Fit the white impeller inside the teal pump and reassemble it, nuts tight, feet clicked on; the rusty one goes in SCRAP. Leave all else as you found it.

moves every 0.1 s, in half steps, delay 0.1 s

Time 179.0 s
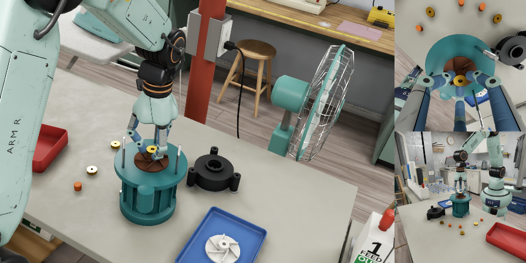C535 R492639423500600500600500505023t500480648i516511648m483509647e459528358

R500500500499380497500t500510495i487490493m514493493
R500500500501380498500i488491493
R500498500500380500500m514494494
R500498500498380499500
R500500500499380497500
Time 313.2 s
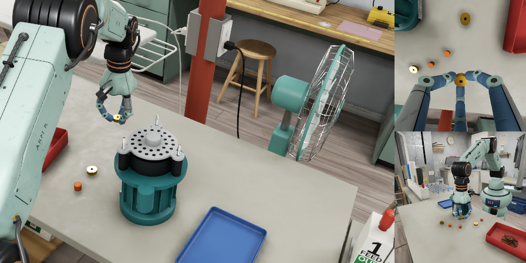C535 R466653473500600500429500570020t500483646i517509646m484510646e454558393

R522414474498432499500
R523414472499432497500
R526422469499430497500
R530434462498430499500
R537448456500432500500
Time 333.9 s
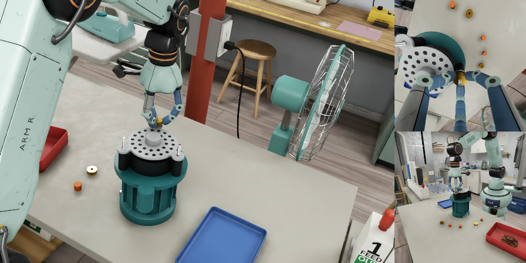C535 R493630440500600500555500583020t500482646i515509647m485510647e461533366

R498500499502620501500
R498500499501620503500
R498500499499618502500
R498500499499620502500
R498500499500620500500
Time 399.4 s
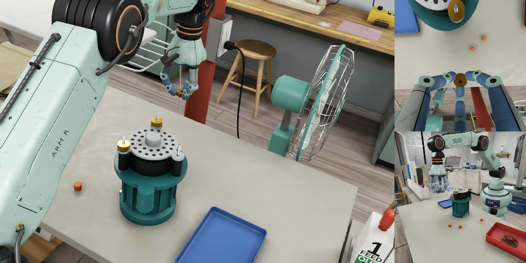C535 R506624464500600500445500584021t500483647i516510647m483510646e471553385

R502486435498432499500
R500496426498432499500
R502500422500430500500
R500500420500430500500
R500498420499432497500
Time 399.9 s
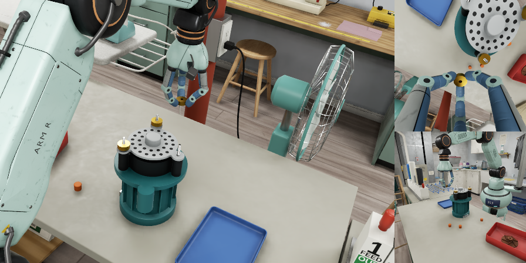C535 R506620447499600500406499534021t500483647i516510647m483510646e467538371

R502498420499432497500
R502500422498432499500
R502500422498432499500
R501500424498434499500
R502500429498438499500
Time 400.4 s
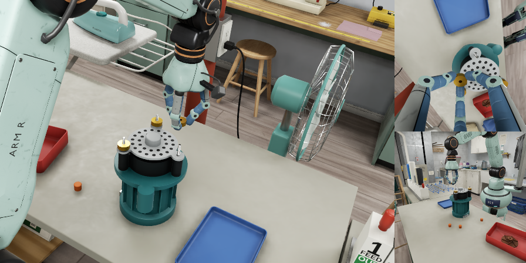C535 R506620427500600500403500477021t500483647i516510647m483510646e462527356

R501504448498450499500
R501510473498466499500
R501510492498482499500
hold
hold
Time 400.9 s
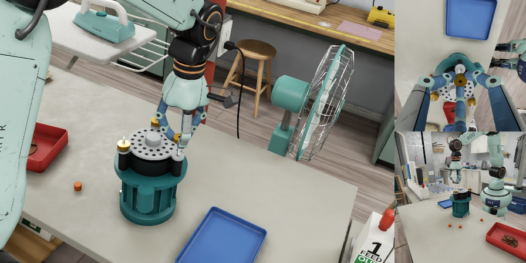C535 R506622413500600500422500437021t500483647i516510647m483510646e459524349

R498500499500500500500
hold
R500500500
R502500501
R506502502
R506504502
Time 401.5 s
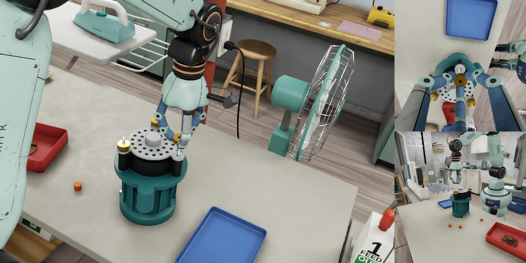C535 R506622413500600500423500436021t500483647i516510647m483510646e459524349

R502506501
R500506500i489493495m512493494
R500508500
R500510500
R500510500
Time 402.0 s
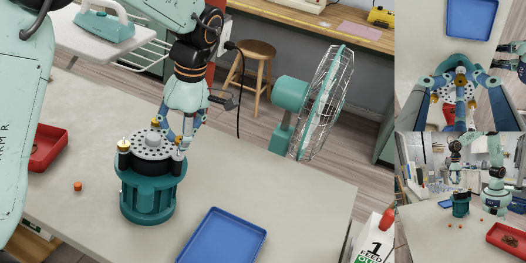C535 R507623413500600500423500436021t500483647i516510647m483510646e459524350

R500510500
R500510500
R500510500
R500510500
R500510500
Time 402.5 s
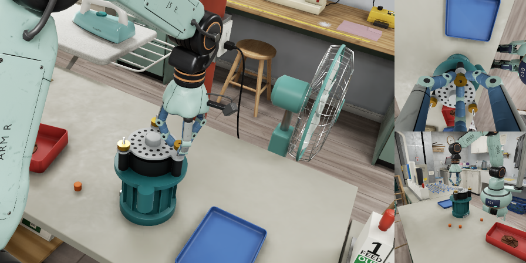C535 R507626413500600500423500436021t500483647i516510647m483510646e460525351

R500510500
R500510500
R500510500
R500510500
R500510500
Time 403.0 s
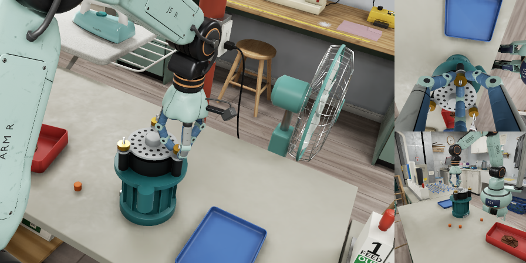C535 R507629414500600500423500436021t500483647i516510647m483510646e461525352

R500500500
hold
hold
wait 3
R500500500500504500500
R500500500502522501500t500510495i487492493m514492492
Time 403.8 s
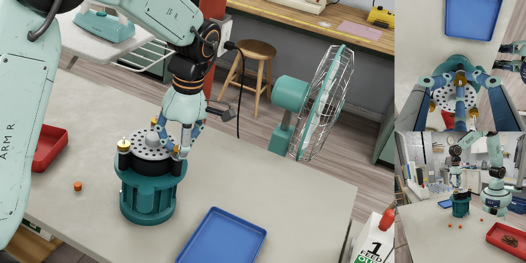C535 R507630414500600500423500436021t500483647i516510647m484509646e461525352

R500500500502546501500t500511495i486492493
R503500499500576500500
R502500501500602500500m513491493
R500500500500614500500
R500500500501616503500
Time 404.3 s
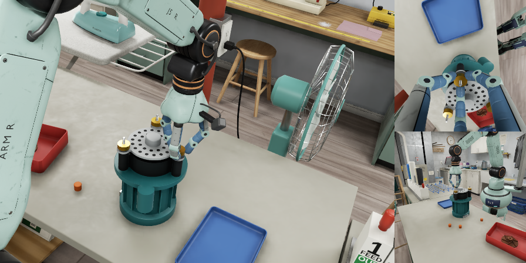C535 R507630413500600500403500475020t500483646i516509647m484510646e461525352

R502500501501618503500
R502500501500618500500
R502500501500616500500
R502500501500618500500
R502500501502616501500
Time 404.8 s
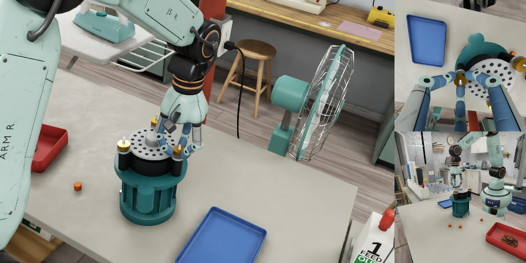C535 R507630413500600500441500581020t500483647i517509647m484510646e461525352

R502500501502616501500
R502500501500616500500
R502500501500616500500
R502500501502618501500i484493492m512490493
R503500499502618501500
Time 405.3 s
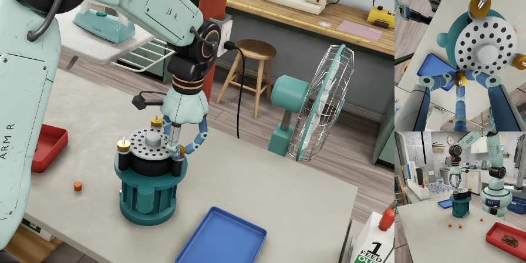C535 R507630414500600500544500590020t500482647i517509647m485510646e461525352

R503500499500616500500
R502500501500616500500
R503500499502616501500
R503500499502616501500
R503500499500616500500
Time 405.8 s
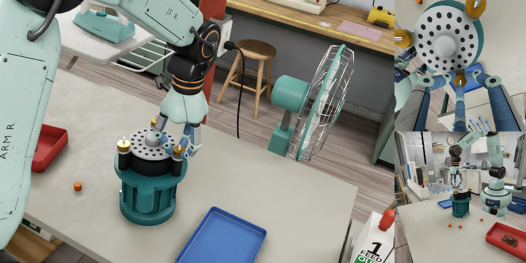C535 R507630414500600500600500503020t500482647i516509647m484509646e461525352

R503500499499618502500
R503500499500618500500
R501500498500616500500i486494493
R500500500500614500500
R500502500500616500500
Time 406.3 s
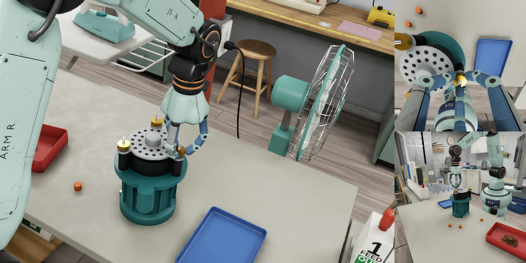C535 R507630414500600500549500413020t500482647i516509646m484508646e461525352

R500500500500616500500
R500500500502608501500
R502502501502570501500
R502500501500526500500i487492493
hold
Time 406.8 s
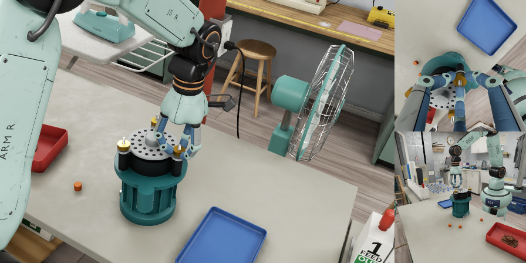C535 R507630413500600500458500409020t500482647i515510646m483509646e461525352

Rt500510496i490493495m512493494
R500500500500496500500t500508497i491494496m510494496
R500502500500486500500t500503499i497498499m503498499
R498502499500468500500t500499500i501501500m499500500
R498500499500434500500t500497500i503501500m498502500
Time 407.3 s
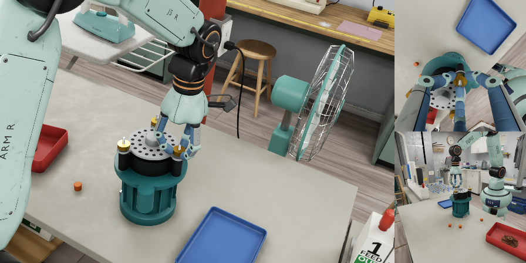C535 R507630413500600500459500409021t500482647i516510647m483509646e461525352

R498500499498400499500t500496500i503501500m497502500
R498500499498384499500
R498500499500380500500m500500499
R498500499500380500500i501501500m501500500
R500500500500382500500m501501500
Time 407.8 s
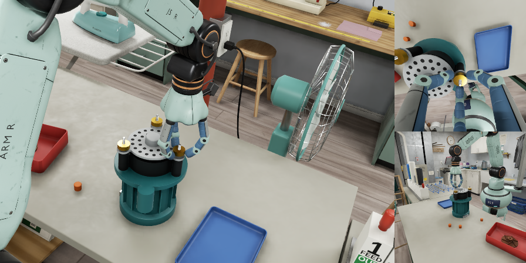C535 R506630413500600500545500411029t500477647i519511647m480510646e461525352

R500500500500382500500
R500500500500382500500m500501500
R500500500501382498500
R500498500501382498500
R500498500498382499500
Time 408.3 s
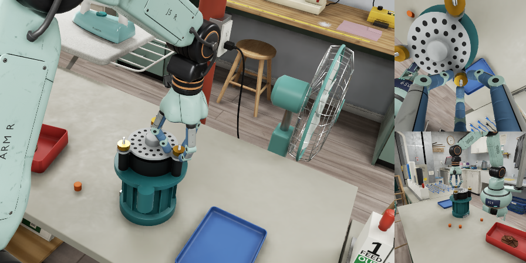C535 R506630413500600500600500501029t500477647i519512647m480511646e461525352

R500500500498380499500
R500500500500380500500
R500500500500382500500
R500500500498382499500
R500500500498380499500
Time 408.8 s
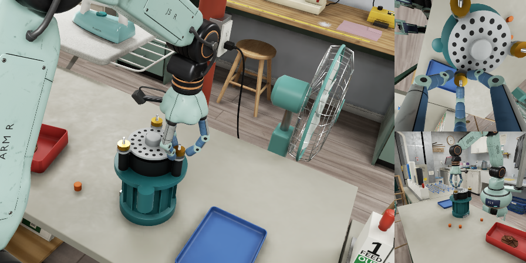C535 R506630413500600500544500590029t500477647i519512647m480511646e461525352

R500500500500382500500
R500500500500382500500
R500498500501382498500
R500498500501380498500
R500500500498380499500
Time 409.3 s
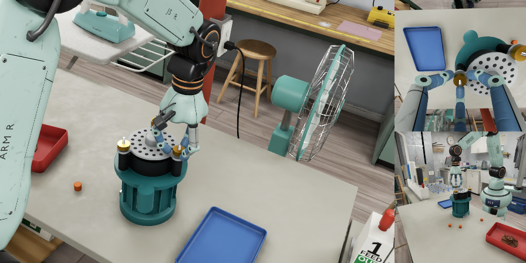C535 R506630413500600500440500580029t500477647i519512647m480511646e460525352

R500500500498382499500
R500500500500382500500
R501500498501382498500
R500500500501380498500
R500498500500390500500
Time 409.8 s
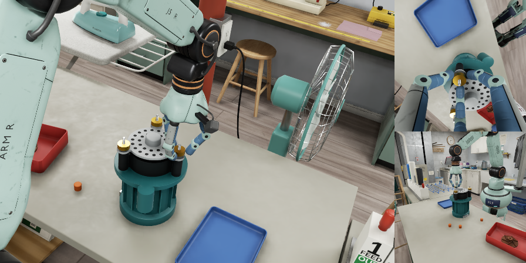C535 R506630413500600500402500481029t500477647i519512647m480511646e461525352

R500500500500430500500
R500500500500474500500
hold
hold
R500500500500504500500t500506499i495496499m504498500
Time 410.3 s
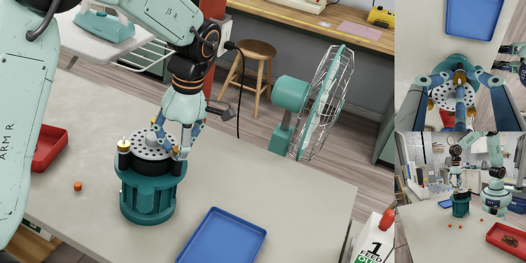C535 R506629413500600500425500433029t500477647i519512647m480511646e461525352

R500500500500506500500
R500500500500508500500t500501500i496497500m504498500
R500500500500518500500i501500500m504497500
R500500500500558500500t500505498i497498498m503498498
R500502500500598500500t500510496i491495495m507495496
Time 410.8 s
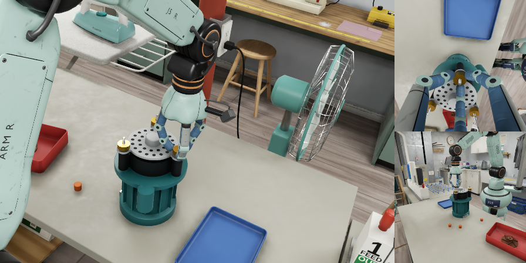C535 R506629413500600500420500440024t500478647i517509647m484510647e461525352

R500502500500614500500t500512495i486493493m511493494
R500500500500618500500t500512495i485493493m512491493
R500500500500620500500i486494493
R500500500501620503500
R500500500501620503500
